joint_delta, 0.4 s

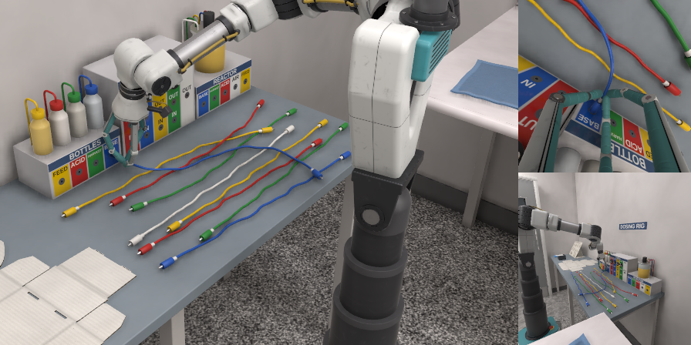R joints 78 27 -105 85 66 -65 -16, 677 -115 821, 22 -5 -98, 12 99 -2, 3, tips 0 -10 200, 8 6 200, -1 4 196. Torso joints 428. Base. Camera -275 1092 1795, 37 -75 -55, -89 -46 3

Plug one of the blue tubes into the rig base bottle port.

R508513506522500489514529t500489500i510505499m478507504 B500500500
